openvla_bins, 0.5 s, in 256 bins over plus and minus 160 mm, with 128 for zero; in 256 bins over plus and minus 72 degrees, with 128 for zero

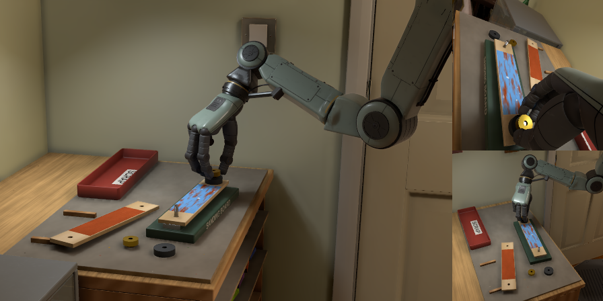R -27 40 1643, -2 96 27, -80 14 -58, 23, tips 21 34 149, 31 76 150, 7 77 150, -13 52 67. Camera 1407, 2 -96 -27

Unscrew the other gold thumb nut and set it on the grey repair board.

95 128 126 128 135 130 90 127 119 127 128 137 128 128 136 128 128 126 134
